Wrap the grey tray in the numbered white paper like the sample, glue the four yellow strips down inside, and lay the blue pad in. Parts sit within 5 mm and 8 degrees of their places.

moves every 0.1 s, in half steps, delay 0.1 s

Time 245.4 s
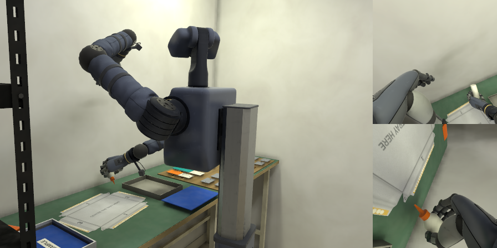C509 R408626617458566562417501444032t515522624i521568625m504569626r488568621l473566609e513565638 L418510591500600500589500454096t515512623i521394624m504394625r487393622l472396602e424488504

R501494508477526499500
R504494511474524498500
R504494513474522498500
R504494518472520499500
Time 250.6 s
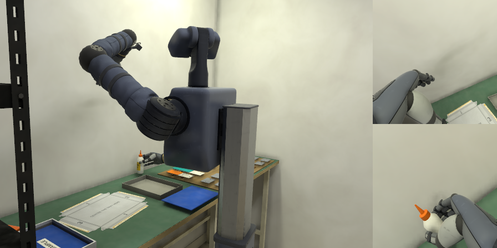C509 R437626680409530471468497595032t515521624i520568625m504569625r487568622l473566609e546593620 L418510591500600500589500454096t515512623i521394624m504394625r487393622l472396602e424489504

R499512498
R500510500
R500508500
hold
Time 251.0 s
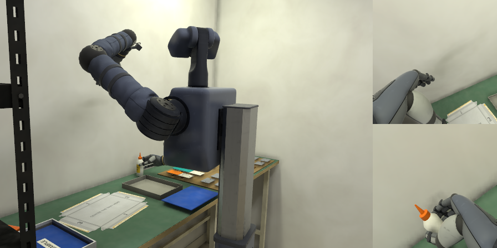C509 R437629680409531471468497595032t515521624i520568625m504569625r487568622l473566609e544594619 L418510591500600500589500454096t515512623i521394624m504394625r487393622l472396602e424489504

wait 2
Rt501514497i500491498m500496499r500498500
Rt499500500i500499500m500499500r500499500
Rt500499500i500502500m500502500r500502500l500502500
Rt500499500i500503500m500503500r500503500l500503500
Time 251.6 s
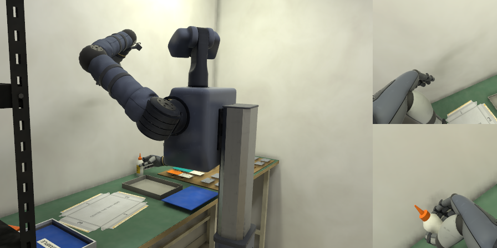C509 R437630680409531471468497595036t514518624i520569625m504570626r487569622l473566609e544594619 L418510591500600500589500454096t515512623i521394624m504394625r487393622l472396602e424489504

Rt500498500i500504500m500504500r500504500l500505500
Rt501494500i500508500m500508500r500510500l500512500
Rt501489500i500513500m500513500r500512500l500519500
Rt500491500r500512500
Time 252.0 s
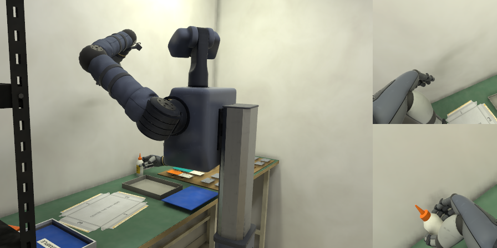C509 R437629680409531471468497595047t515515624i520576625m504577626r487577622l472576609e544594619 L418510591500600500589500454096t515512623i521394624m504394625r487393622l472396602e424489504

Rt500495500i501506500
Rt500499500
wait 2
R509498503
R523494507
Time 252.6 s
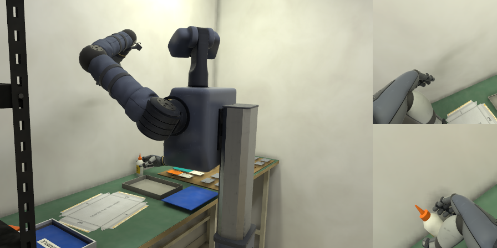C509 R437629680409531471468497595062t515508624i521585625m504585625r487586622l472588609e544594619 L418510591500600500589500454096t515512623i521394624m504394625r487393622l472396602e424489504

R538492513
R550490517
R547490516
R535492511
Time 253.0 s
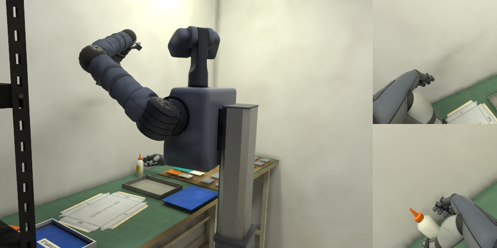C509 R446628683409531471469497595062t515508624i521585625m504585625r487586622l472588609e551592619 L418510591500600500589500454096t515512623i521394624m504394625r487393622l472396602e424489504

R522496508
R509498503
hold
hold
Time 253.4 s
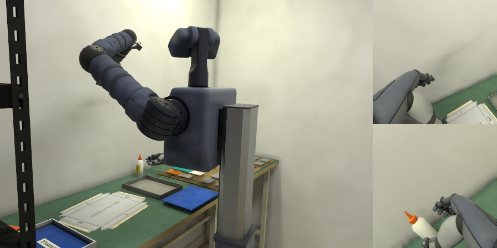C509 R450627684409531471468497595062t515508624i521585625m504585625r487586622l472588609e553592619 L418510591500600500589500454096t515512623i521394624m504394625r487393622l472396602e424489504

hold
R504488501
R511476502
R518466504
R519462506
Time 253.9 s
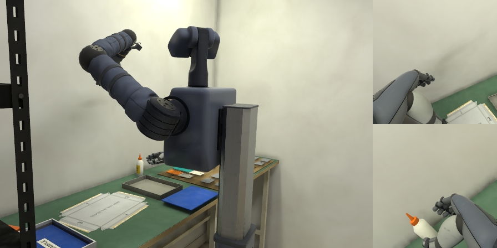C509 R451624684409531471468497595062t515508624i521585625m504585625r487586622l472588609e555590620 L418510591500600500589500454096t515512623i521394624m504394625r487393622l472396602e424489504

R516466505
R511476502
R505488503
hold
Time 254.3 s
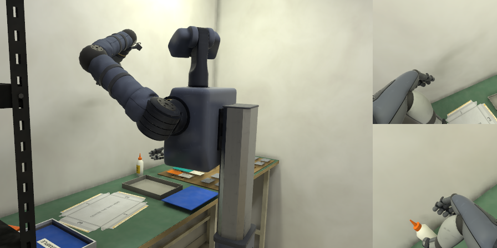C509 R455617685409531471468497595062t515508624i521585625m504585625r487586622l472588609e561586622 L418510591500600500589500454096t515512623i521394624m504394625r487393622l472396602e424489504

hold
hold
hold
B500500495
B499500486
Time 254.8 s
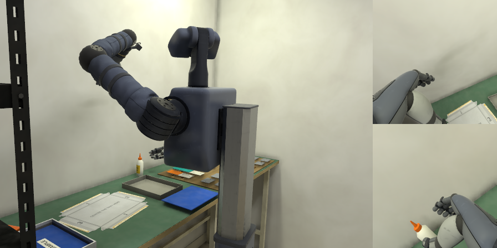C509 R455617686409531471468497595062t515508624i521585625m504585625r487586622l472588609e562586622 L418510591500600500589500454096t515512623i521394624m504394625r487393622l472396602e424489505

B498500476
R504500501 L505500503 B498500467
B498500458
B497500449
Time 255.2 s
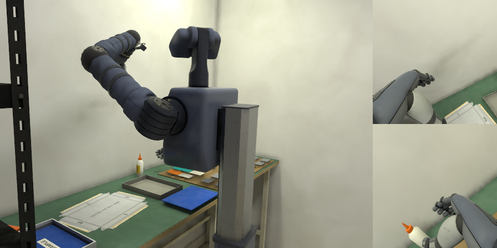C509 R467617689408531477475497597062t515508624i521585625m504585625r487586622l472588609e569586619 L424510597500600500586500449096t515512623i521394624m504394625r487393622l472396602e425489511

R503500501 B496500442
L502498499 B496500436
B496500431
B495500427
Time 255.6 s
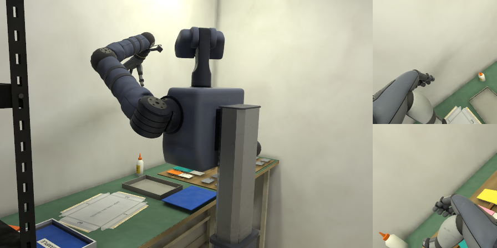C509 R507617696405531496494497600062t515508624i521585625m504585625r487586622l472588609e595586605 L446510615500600500574500433096t515512623i521394624m504394625r487393622l472396602e430488532

R502500499 B495500424
B495500421
R501498497 B495500420
B495500420
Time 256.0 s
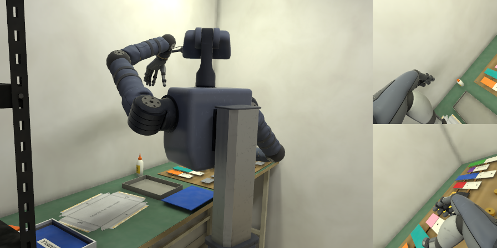C509 R554617694407531518518497598062t515508624i521585625m504585625r487586622l472588609e618586584 L475510629500600500556500417096t515512623i521394624m504394625r487393622l472396602e441488553

B495500422
B495500425
B495500429
B496500434
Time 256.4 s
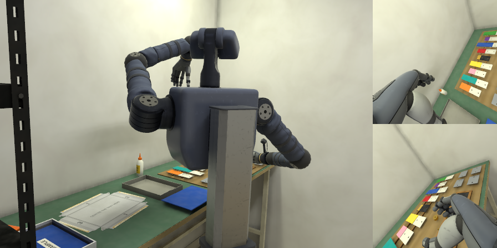C509 R599617680413531539541497591062t515508624i521585625m504585625r487586622l472588609e635586559 L507510636500600500535500406096t515512623i521394624m504394625r487393622l472396602e455488569

B496500440
R496500501 B497500448
B497500456
B498500464
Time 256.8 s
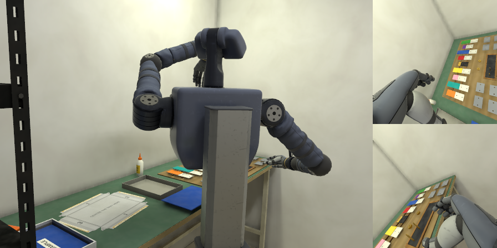C509 R629617664422530554556497583062t515508624i521585625m504585625r487586622l472588609e643586539 L531510636500600500518500402096t515512623i521394624m504394625r487393622l472396602e468488579

R496498501 L496500501 B498500473
L496500501 B499500483
R496498501 L494500500 B499500493
R496500501
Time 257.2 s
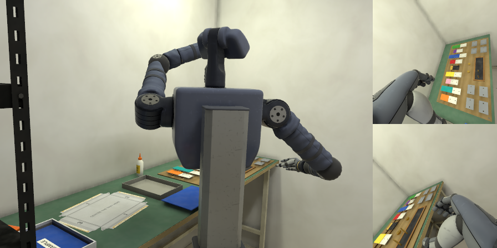C509 R641617655426530560562497578062t515508624i521585625m504585625r487586622l472588609e645586532 L541510635500600500511500401096t515512623i521394624m504394625r487393622l472396602e472488582

hold
hold
hold
L502500499
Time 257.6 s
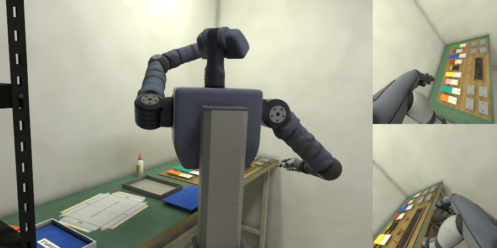C509 R640617656426531560562497578062t515508624i521585625m504585625r487586622l472588609e645586532 L540510635500600500511500401096t515512623i521394624m504394625r487393622l472396602e472488582

hold
hold
hold
Re491510499
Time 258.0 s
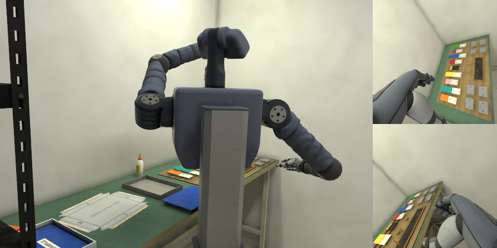C509 R640617656426531560562497578062t515508624i521585625m504585625r487586622l472588609e645586532 L541510635500600500511500401096t515512623i521394624m504394625r487393622l472396602e472489582

Re480520498
Re475526500
Re473528501
Re469530502
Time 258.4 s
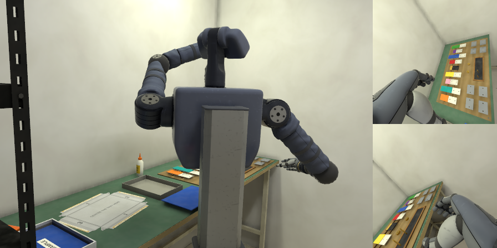C509 R640617656426531560562497578062t515508624i521585625m504585625r487586622l472588609e642589532 L541510635500600500511500401096t515512623i521394624m504394625r487393622l472396602e472488582

R498498501e464532506
Re461532509
Re465526510
hold
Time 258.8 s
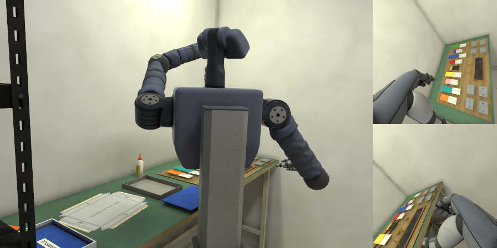C509 R640617656426531560562497578062t515508624i521585625m504585625r487586622l472588609e634596533 L541510635500600500511500401096t515512623i521394624m504394625r487393622l472396602e472489582

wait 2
Lm500501500
Li498500500m500515500r500508501l500501501
Li496500500m500547485r500538496l502520507
Li495500500m501554465r502562471l505552498
